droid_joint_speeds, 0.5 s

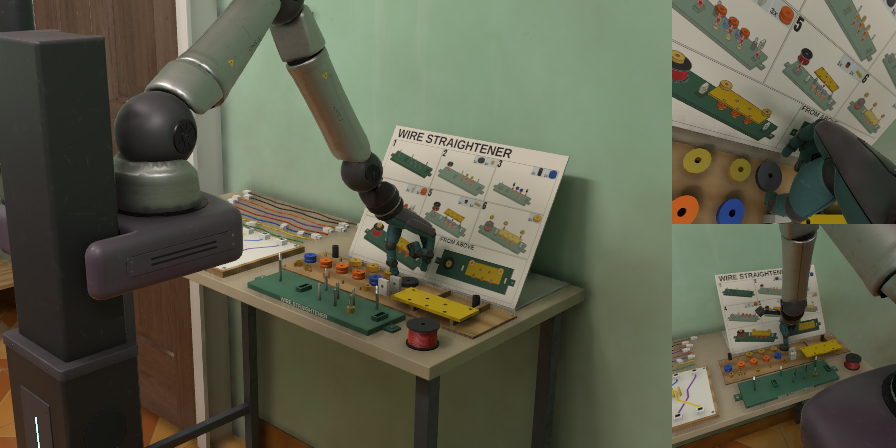R joints -15 59 -16 98 21 -10 8, 611 -10 35, 0 0 -100, 94 -33 0, 31, tips 15 15 124, 15 79 125, 6 43 74, -9 40 66, -22 39 60. Torso joints 768. Base. Camera -634 -1068 632, 67 68 -30, 71 -70 0

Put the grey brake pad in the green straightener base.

[0.01, 0.07, 0.02, -0.03, 0.00, -0.04, 0.01, 0.68, 0.000, 0.000, 0.000, 0.000, 0.000, 0.000, 0.000, 0.000, 0.000, 0.000, 0.000, 0.000, 0.000, 0.000, 0.000, 0.000, 0.000, 0.000, 0.000]
